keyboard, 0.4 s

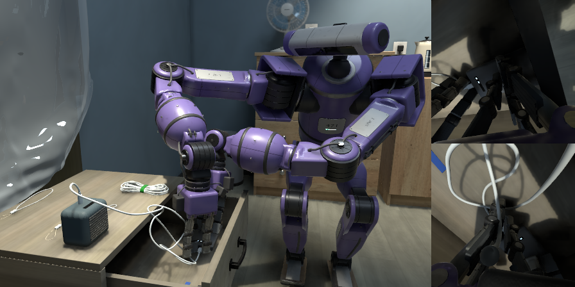R -55 476 836, -5 100 -2, -44 0 90, 6. L -24 464 938, -12 96 -26, 42 28 86, 5. Camera 894, 0 23 97, 100 0 0

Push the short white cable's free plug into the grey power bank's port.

R> f2 w4 i2 e4 l1 x6 L> z2
